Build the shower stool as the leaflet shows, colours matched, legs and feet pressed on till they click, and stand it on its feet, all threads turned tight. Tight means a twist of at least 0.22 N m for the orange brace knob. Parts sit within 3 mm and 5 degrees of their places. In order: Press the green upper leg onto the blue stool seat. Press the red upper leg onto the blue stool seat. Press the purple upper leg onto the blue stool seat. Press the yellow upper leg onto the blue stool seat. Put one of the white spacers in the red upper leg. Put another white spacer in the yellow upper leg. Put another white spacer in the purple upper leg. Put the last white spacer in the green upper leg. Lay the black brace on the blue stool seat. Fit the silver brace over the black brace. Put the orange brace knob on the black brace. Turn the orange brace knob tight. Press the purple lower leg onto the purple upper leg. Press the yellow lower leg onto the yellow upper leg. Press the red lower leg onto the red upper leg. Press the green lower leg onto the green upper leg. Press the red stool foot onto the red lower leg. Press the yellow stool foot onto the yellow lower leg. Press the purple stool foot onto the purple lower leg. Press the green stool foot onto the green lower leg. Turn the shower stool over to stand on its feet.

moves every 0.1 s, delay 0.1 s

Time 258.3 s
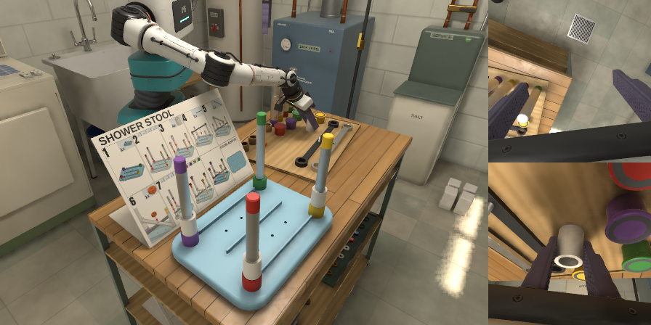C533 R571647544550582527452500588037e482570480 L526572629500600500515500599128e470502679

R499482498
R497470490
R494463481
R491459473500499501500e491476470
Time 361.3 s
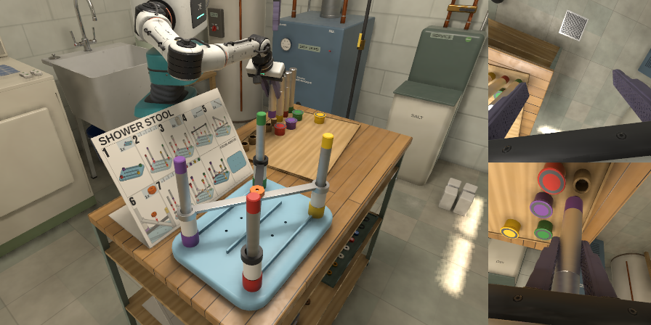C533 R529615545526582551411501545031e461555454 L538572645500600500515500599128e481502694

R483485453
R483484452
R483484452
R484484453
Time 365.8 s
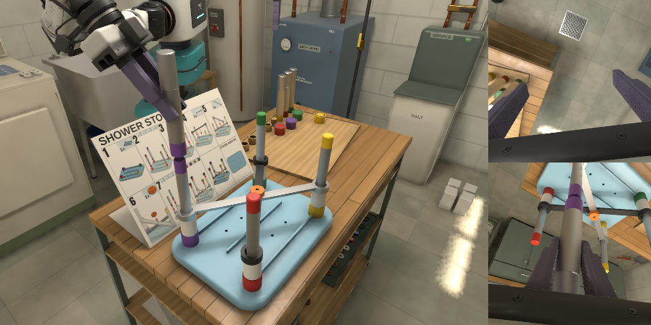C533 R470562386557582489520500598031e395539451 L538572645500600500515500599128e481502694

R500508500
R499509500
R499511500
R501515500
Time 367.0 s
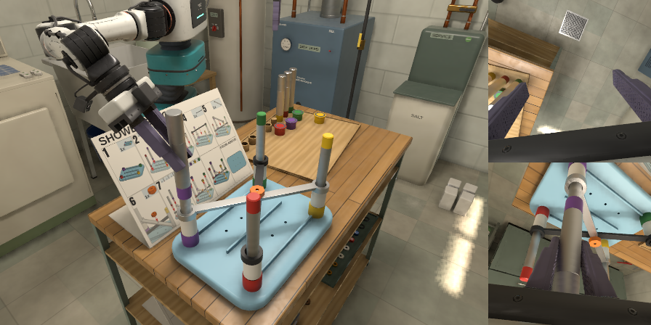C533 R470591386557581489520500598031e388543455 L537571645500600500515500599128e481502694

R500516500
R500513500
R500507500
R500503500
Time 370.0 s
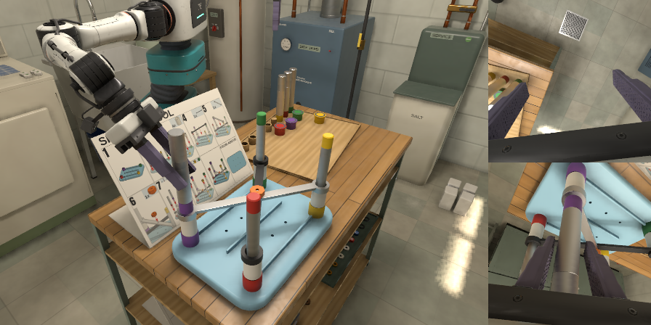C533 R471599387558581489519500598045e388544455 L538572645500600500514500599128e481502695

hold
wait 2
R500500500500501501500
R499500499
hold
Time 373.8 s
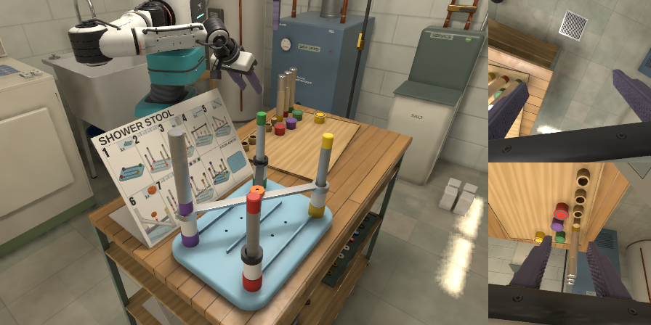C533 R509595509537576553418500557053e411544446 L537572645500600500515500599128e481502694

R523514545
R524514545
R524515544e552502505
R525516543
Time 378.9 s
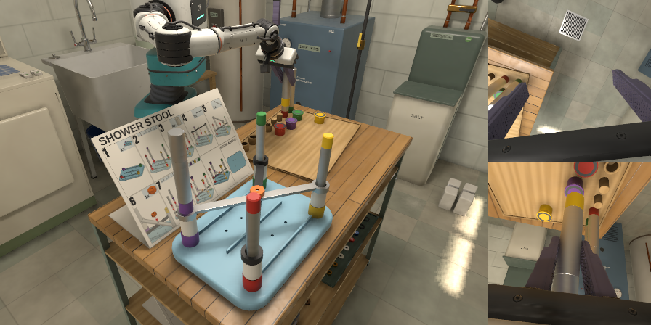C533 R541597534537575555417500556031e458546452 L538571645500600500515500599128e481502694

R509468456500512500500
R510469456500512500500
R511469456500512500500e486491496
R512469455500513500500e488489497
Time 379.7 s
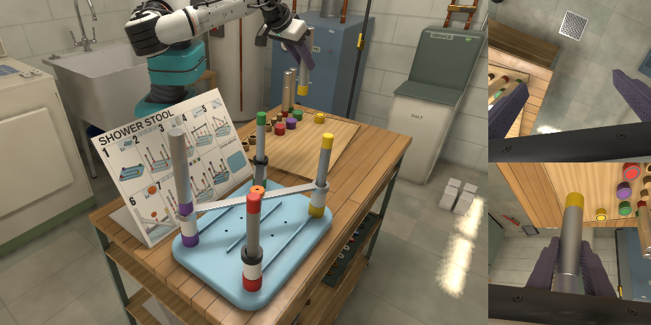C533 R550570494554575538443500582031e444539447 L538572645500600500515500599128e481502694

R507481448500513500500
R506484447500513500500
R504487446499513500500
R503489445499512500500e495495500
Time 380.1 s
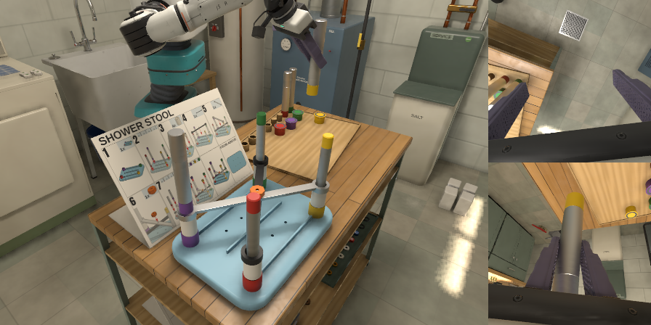C533 R553563470560575527460499592031e442538447 L537572645500600500515500599128e481502694

R502492445500512500500
R501493445500513499500
R500495444499513500500
R499496444499513500500
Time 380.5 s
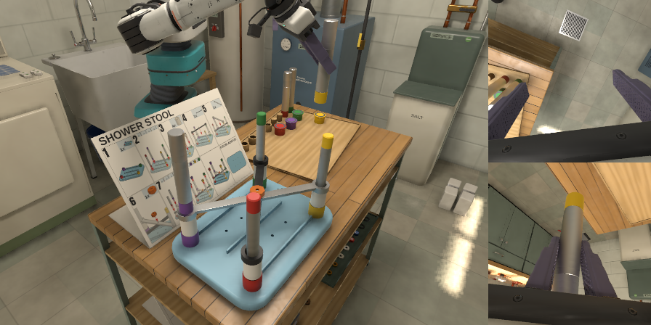C533 R553559446564575515478499597031e441537447 L538571645500600500515500599128e481502694

R499497445499511500500
R499499446499509500500
R499501451500506500500
R499502458e515493505
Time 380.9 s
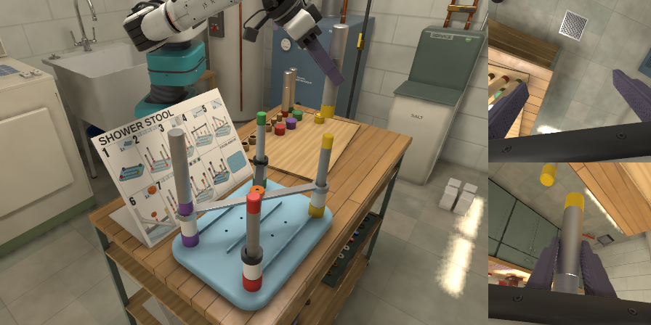C533 R552558422565576506492499600031e444536447 L537571645500600500515500599128e481502694

R499503472499501499500e509494503
R499505485
R500503494
hold
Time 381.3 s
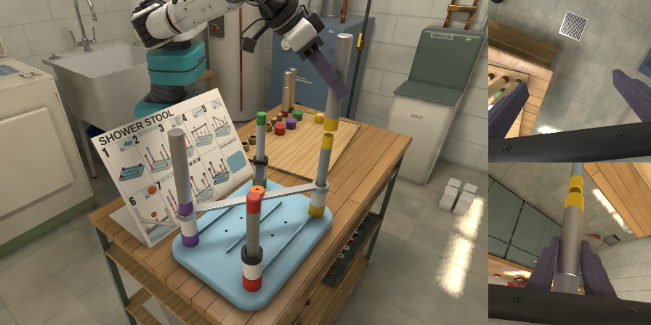C533 R552560411566575504494500600031e449534449 L537572645500600500514500599128e481502694

hold
hold
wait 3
R500499501
hold
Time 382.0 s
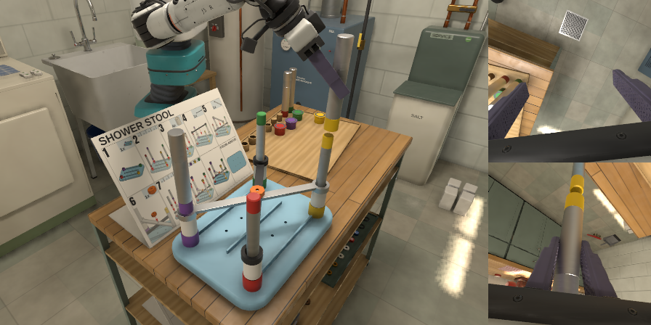C533 R552560411566575504494500600031e449534449 L538572645500600500515500599128e481502694

hold
hold
R500503500
R499506499500500501500
R499508499
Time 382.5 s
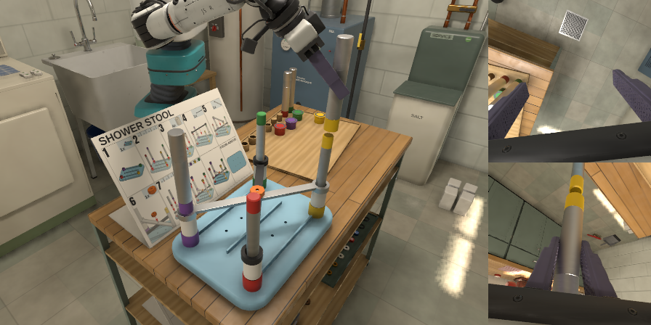C533 R552561411566575504494500600031e449535449 L537572645500600500515500599128e481502694

R499508500
R499508500
R499509500
R500511500
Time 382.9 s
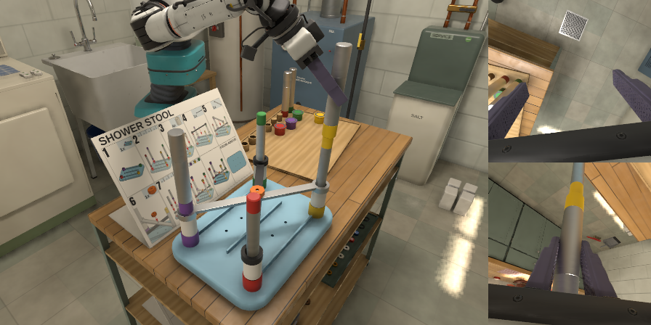C533 R551564411565576504494500600031e448536448 L537572645500600500515500599128e481502694

R500515500
R500520501
R500525500
R500531500
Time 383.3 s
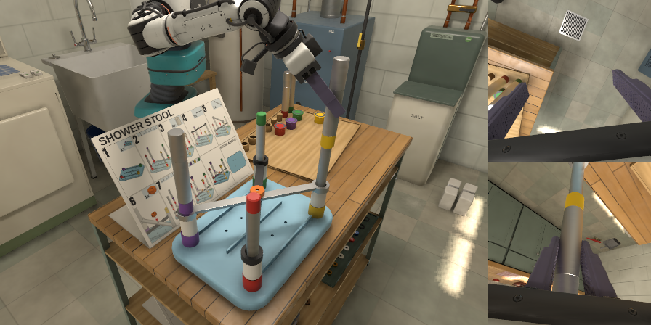C533 R552572411565576504494500600031e446539448 L537572645500600500515500599128e481502694

R500537500
R500539500
R500537500
R500530500
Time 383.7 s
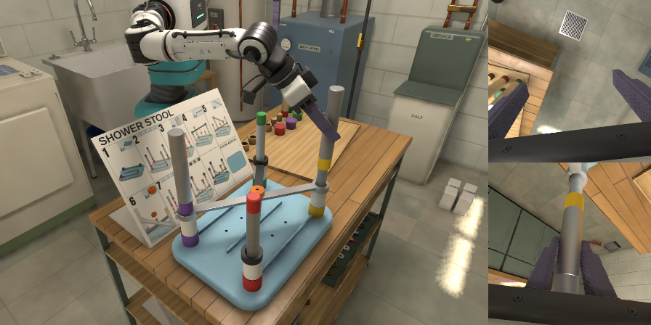C533 R552588411565576504494500600031e443544447 L537571645500600500515500599128e481502694

R500521500
R500516500
R500513500
R500508500
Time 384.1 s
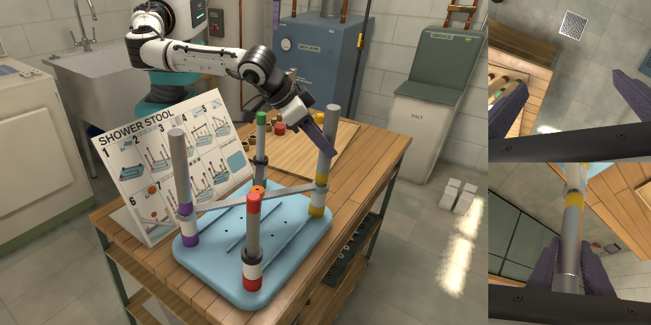C533 R551597411565576504494500600031e443547447 L537572645500600500515500599128e481502694

R500504500
R500508500
R500513500
R500517500e500500500
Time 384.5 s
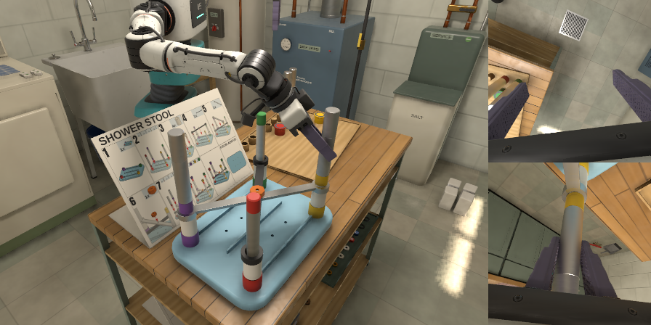C533 R551598411566575504494500600031e442548446 L537571645500600500515500599128e481502694

R500521499
hold
R499519500
R500513500
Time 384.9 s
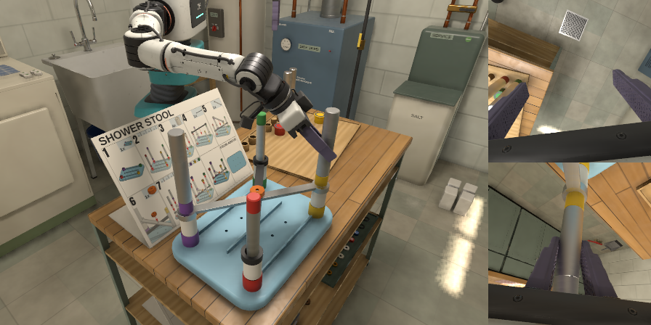C533 R552599411568574504494500600031e442547446 L537572646500600500515500599128e481502694

R500507500
R500503500
R500500500
R500499500
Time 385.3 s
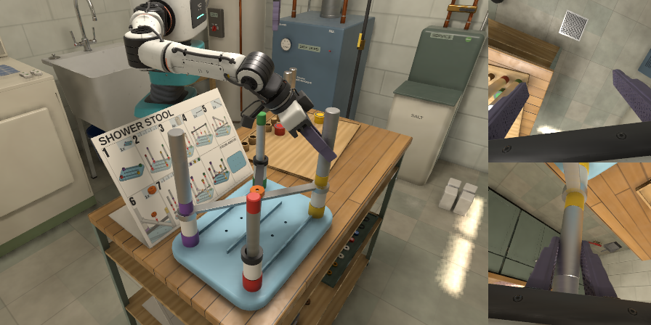C533 R552599411566575504494500600031e442547446 L537572645500600500514500599128e481502694

hold
hold
R500499500500500501514
hold
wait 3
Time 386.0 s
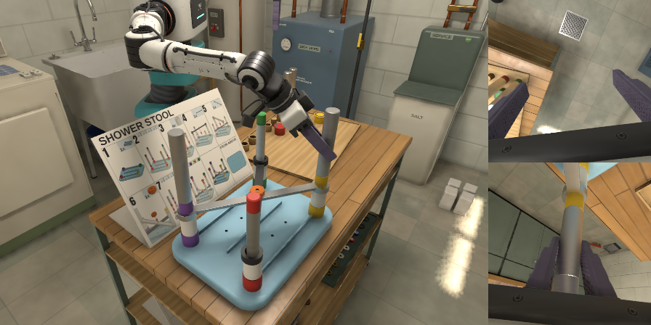C533 R552599411566575504493500600031e442547446 L538571645500600500515500599128e481502694

hold
hold
hold
hold
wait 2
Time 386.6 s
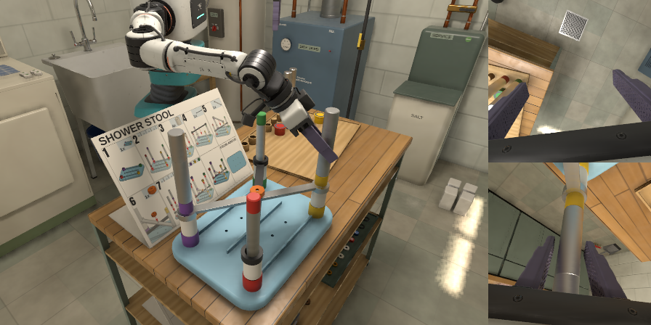C533 R552599411565576504493500600045e442547447 L537572645500600500515500599128e481502694

R500501500
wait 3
R494494499
R488487499500500500508
R479477499
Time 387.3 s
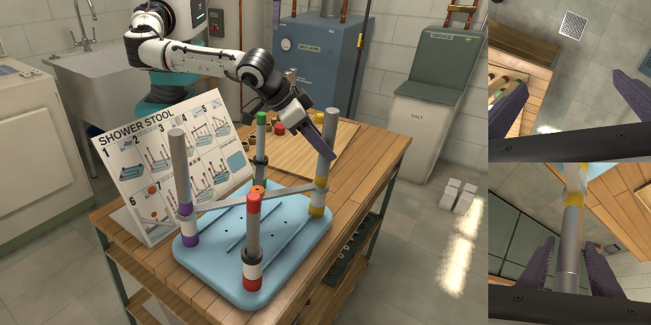C533 R550597411565576504494500600045e442546446 L538572645500600500515500599128e481502694

R474469501
R472470509
R474475521
R480483535
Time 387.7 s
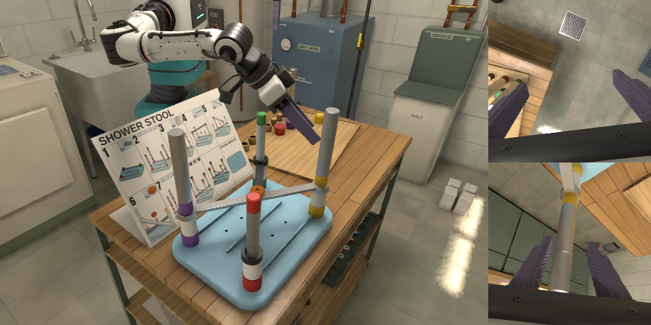C533 R539585414565575504494500600053e430544445 L537571645500600500515500599128e481502694

R485491546
R490498552501498500500
R494503554501496500500
R498507555501492501500
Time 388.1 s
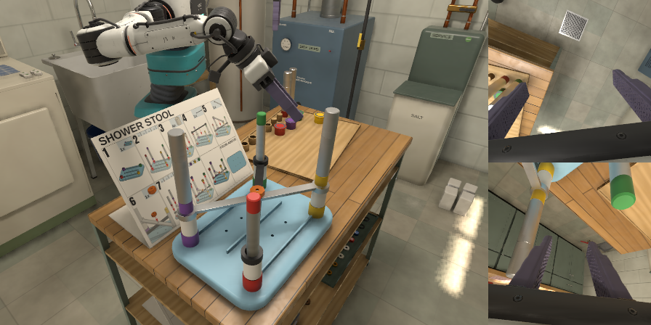C533 R533582434566575505492500600053e417544445 L537572645500600500515500599128e481502694

R499509555501488501500
R500510555501486500500
R501511555501486500500
R502512556500485500500
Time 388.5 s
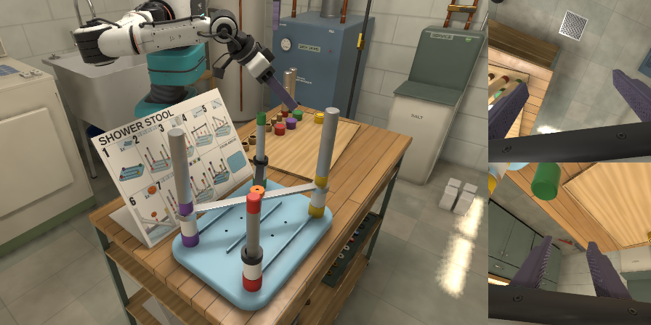C533 R532585458564576516476500597053e415544446 L537572645500600500515500599128e481502694

R503512555500485500500
R503512554501486500500
R503512554501486500500
R503511554500485500500
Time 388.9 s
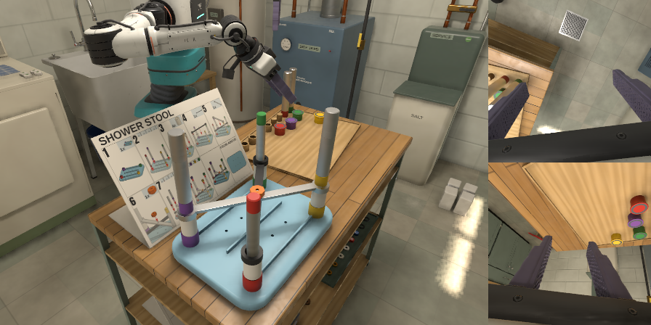C533 R534591482559576529456500590053e420544445 L537572645500600500515500599128e481502694

R503511554500485500500e527500500 Le500500500
R504511554501486500500
R505510553500486500500
R505513553500486500500
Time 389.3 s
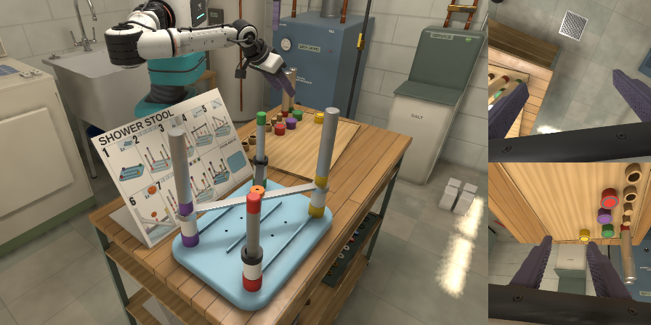C533 R536596506551576541437500578053e432545445 L537571645500600500515500599128e481502694

R505512553501486500500
R505512553501486500500
R505512553500486500500e541504513
R504513552500486500500e541504516
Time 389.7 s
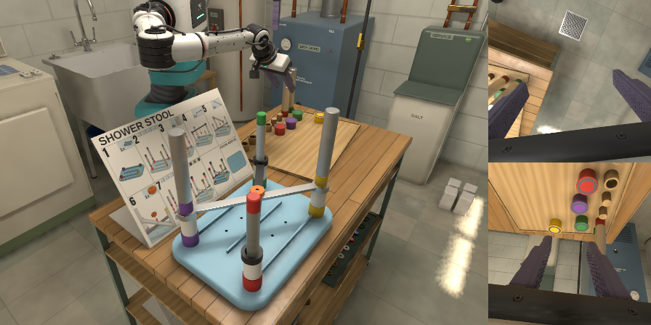C533 R538601529541576551422499562053e448547448 L537571645500600500515500599128e481502694

R504514551500486500500e539507518
R504516551500486500500e539511522
R504516550500487499500e538510525
R504517545500491499500e533509525
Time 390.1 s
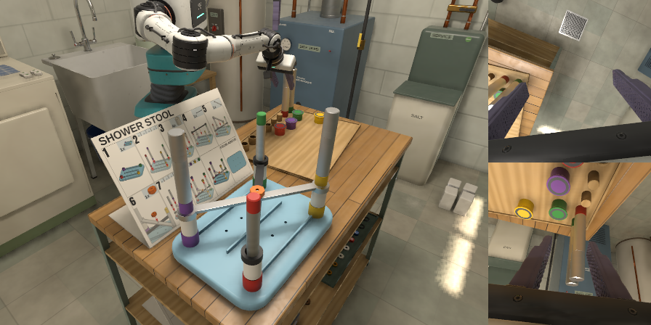C533 R540608552528576559410499544053e467551457 L538571645500600500515500599128e481501694

R505517538500494500500e527509523
R504514526e518507517
R503511514
R502506505
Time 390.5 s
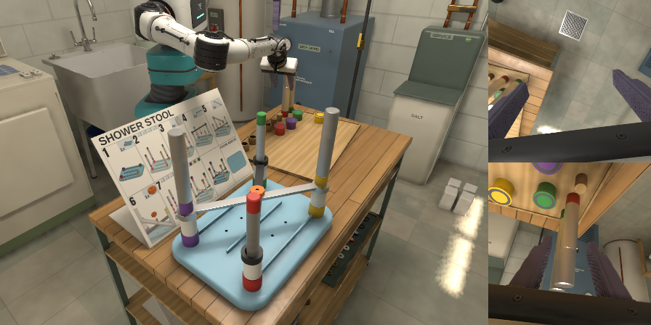C533 R542615566524576561407500537053e479554466 L538572645500600500515500599128e481502694

hold
hold
hold
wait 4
R502505504
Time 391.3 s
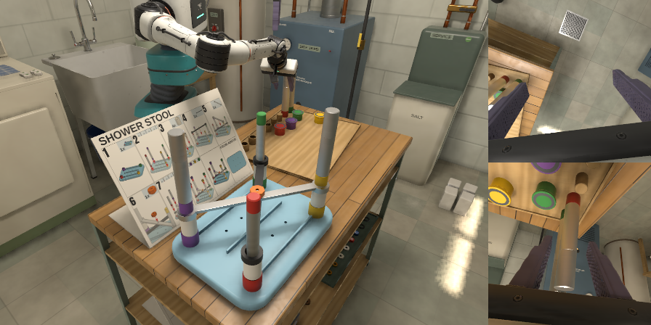C533 R542616567524576561407500537053e480555467 L537572645500600500515500599128e481502694

R504511509500500499500
R505516514
R505518516
R506519516501500500500
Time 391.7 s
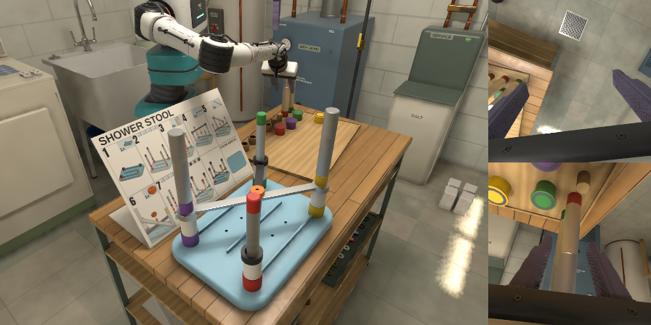C533 R544620571524576561407500537053e482557470 L537572645500600500515500599128e481502694

R506518515
R505516513
R504512510
R502507505
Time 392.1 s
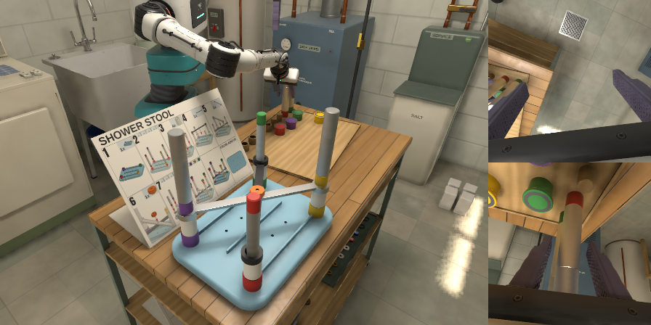C533 R546628577524575561407500537053e486562476 L538572645500600500515500599128e481502694

hold
R500500500
R500500500500500500460
R500500500500500500460
R500500500500500500460
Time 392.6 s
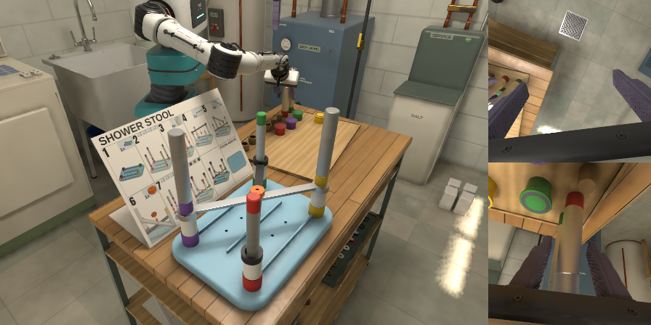C533 R547629579524575561407500537053e487563478 L537571645500600500515500599128e481502694

hold
R500500500500500500464
hold
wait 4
R500491500
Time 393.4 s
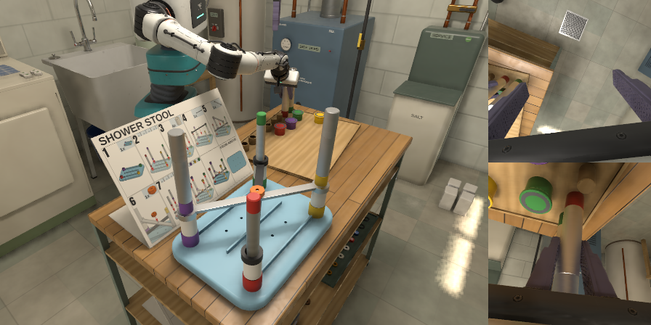C533 R547629579524575561407500537031e487563478 L537572645500600500515500599128e481502694

R500482500e501488497
R500475500e501485496
R500474498e500488496
R500476492501500500500e496488491
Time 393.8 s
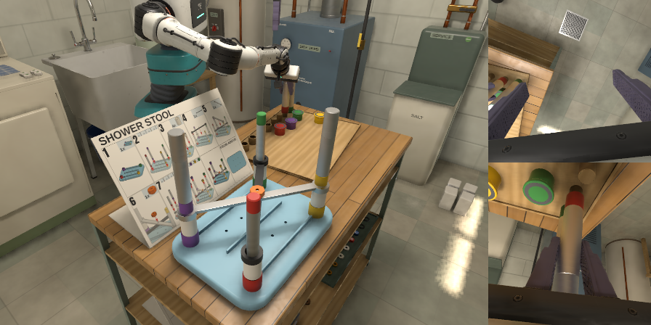C533 R547623578525575561407500537031e487559477 L538571645500600500515500599128e481502694

R500480483501501500500
R500480470500503500500
R500476460500505500500
R500475454500509500500
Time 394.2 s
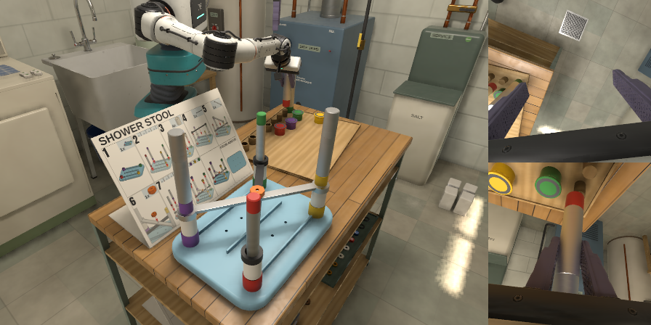C533 R547613571526575561408500539031e483554470 L538572645500600500515500599128e481502694

R500476451500513500500
R500476450500515501500e468483474
R500476450500516501500
R500477450500517500500
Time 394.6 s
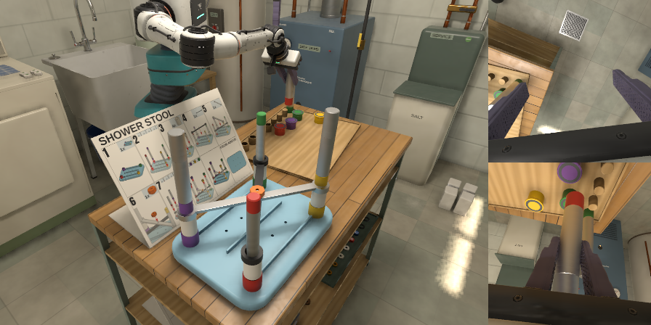C533 R547602549537575555417500555031e469548458 L537572645500600500515500599128e481502694

R500477449500517500500
R500477448500517501500
R499477449500517501500
R498477449499518500500
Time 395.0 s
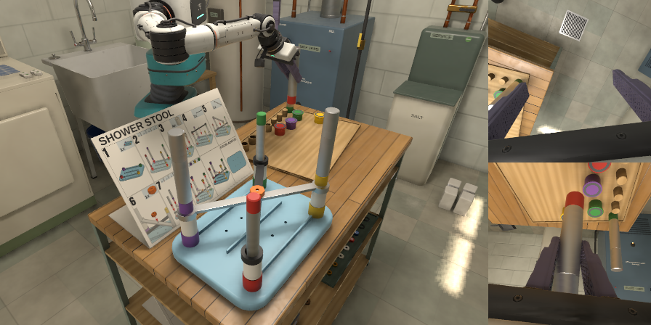C533 R546592527550575544434500575031e454544450 L537571645500600500515500599128e481502694

R497477448499518500500
R496477448500517500500
R495477448500517500500
R494478448500517500500
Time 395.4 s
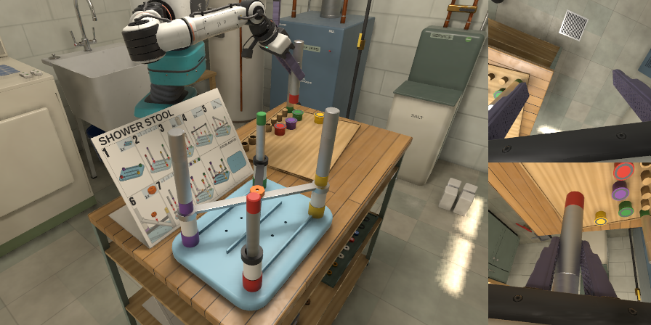C533 R545582504560575530456500590031e441543446 L537572645500600500515500599128e481502694

R494479448500517501500
R493480447500518501500
R491481447499518500500
R490481447499517500500
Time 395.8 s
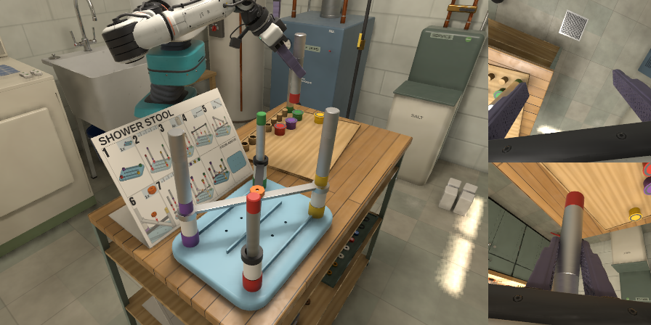C533 R542573481565575513481499598031e431542445 L538572645500600500515500599128e481502694

R490482446500517500500
R489484446500518500500
R488485446500518500500
R487487446500517500500
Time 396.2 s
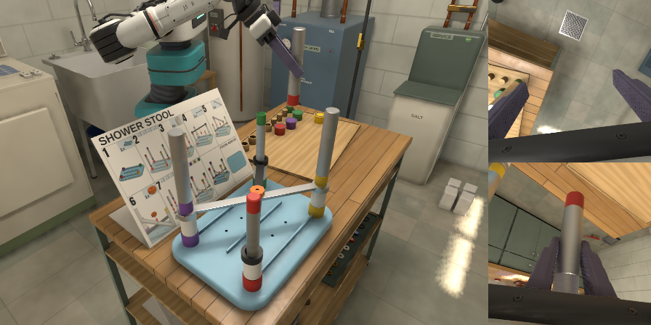C533 R537565457566575496507499600031e424542445 L538572645500600500515500599128e481502694

R486489445499517500500
R485491445499518501500
R485492445500518501500
R485493445500518500500
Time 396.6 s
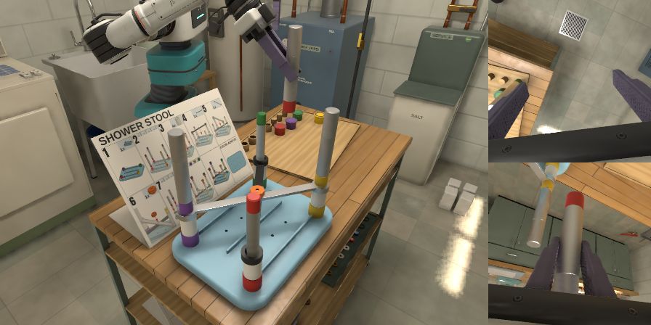C533 R531560433562575479533499594031e421542445 L537571645500600500515500599128e481502694

R484494445499518500500
R484496445499517500500
R484497445499517500500
R483499445499518500500
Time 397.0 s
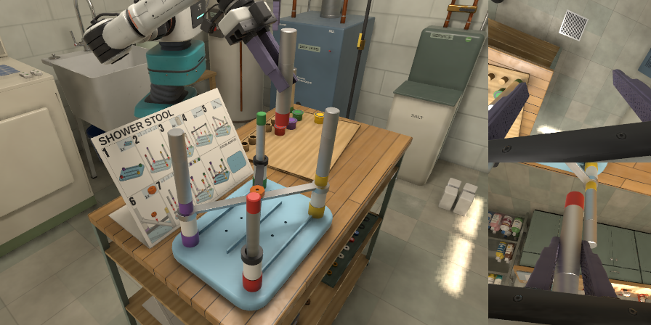C533 R523557409554576464557499582031e422542445 L537572645500600500515500599128e481502694

R483500446499518500500e508495500
R483500446499517500500e511494501
R483500446499517500500e515494501
R483502446499515500500e519494501
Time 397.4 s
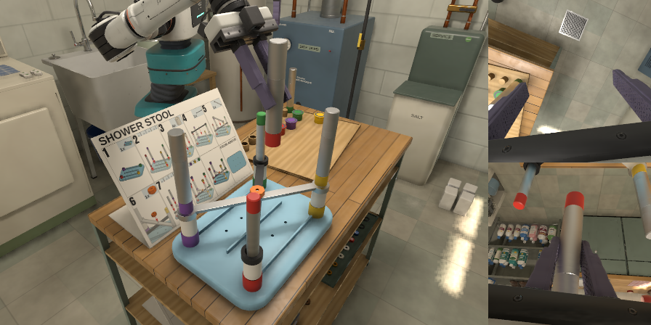C533 R516557385543576451576499565031e426540445 L538571645500600500515500599128e481501695

R485502447499512500500e521491502
R486503452499508500500
R488503459498505500500
R492504472
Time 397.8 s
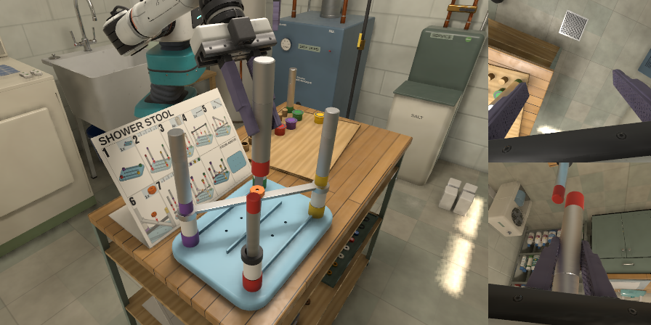C533 R508559362533577445587499550031e435537446 L538571645500600500515500599128e481502694

R496504484
R499502493
hold
R501500500
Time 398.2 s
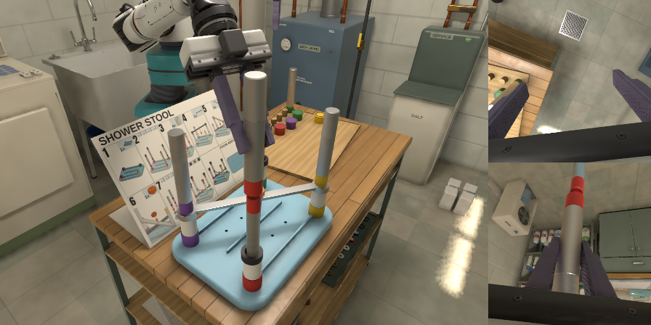C533 R506561354531576443588500548031e439536446 L538571645500600500515500599128e481502694

hold
hold
R501502501
R501504502
R500505502
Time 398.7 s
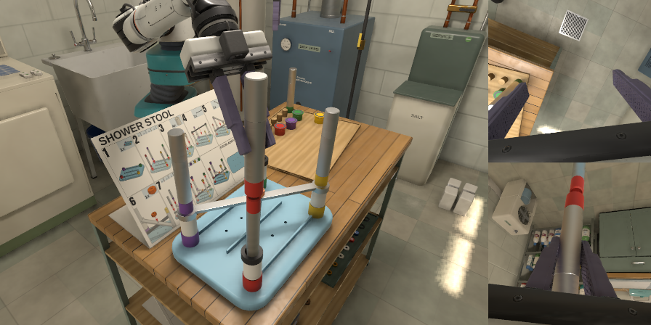C533 R506561354532576443588500548031e439536446 L537572645500600500515500599128e481502694

R500505501500500499500
R500506501
R500509501
R500512500
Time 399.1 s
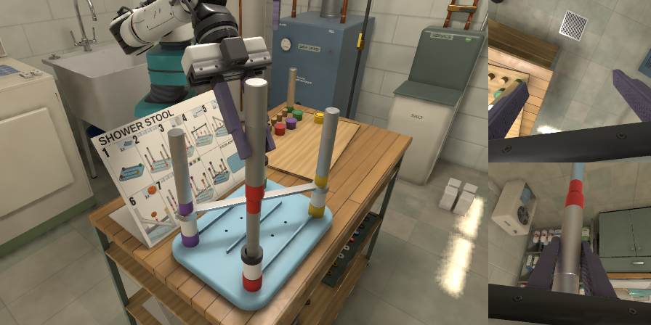C533 R506564354532575442588499548031e437538446 L537572645500600500515500599128e481502694

R501515500
R501520500
R500524500
R500531500
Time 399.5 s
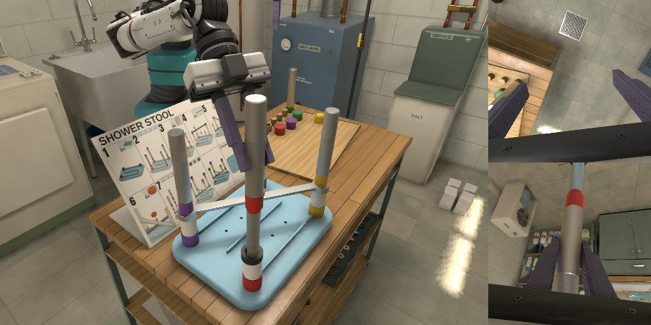C533 R506571354532575442588500548031e434540445 L537572645500600500515500599128e481502694

R501537500
R500539500
R500537501
R500530501
